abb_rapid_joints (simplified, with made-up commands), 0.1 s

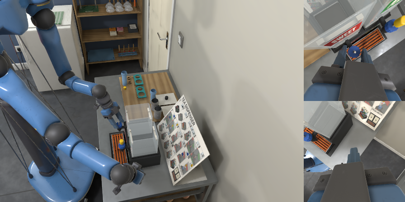R joints 23 44 48 35 -91 -87, 684 -332 200, 24 52 -82, 91 -42 0, 0. L joints -32 5 105 -4 -81 8, 504 -29 165, 46 -20 -87, -40 -92 0, 44. Torso joints 780. Base. Camera 785 -861 1194, -8 71 -70, 99 14 3
T_ROB_R: MoveAbsJ [22.9,44.0,48.2,34.7,-90.6,-87.1], v10, fine, tool0;
T_ROB_R: g_MoveTo 0.0;
T_ROB_L: MoveAbsJ [-31.9,5.0,105.0,-4.2,-80.5,8.2], v10, fine, tool0;
T_ROB_L: g_MoveTo 44.5;
Set_torso [779.7];
Set_base [0.0,0.0,0.0];

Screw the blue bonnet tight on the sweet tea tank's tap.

T_ROB_R: MoveAbsJ [22.8,44.1,47.9,34.7,-90.5,-87.2], v20, fine, tool0;
T_ROB_R: g_MoveTo 0.1;
T_ROB_L: MoveAbsJ [-37.6,7.5,102.0,-16.5,-84.5,32.8], v500, fine, tool0;
Set_base [0.0,-0.1,0.0];
